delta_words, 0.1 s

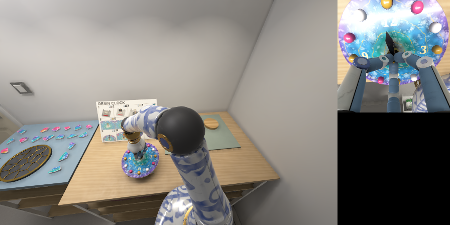R -169 606 347, 1 100 0, 86 0 -52, 2, tips 0 -8 144, 9 4 144, -8 5 145. Base. Camera 705, 0 64 77, 100 0 0

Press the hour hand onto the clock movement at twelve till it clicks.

R down 15 away 1 open 11t500515491i477488483m524486480 B500500500
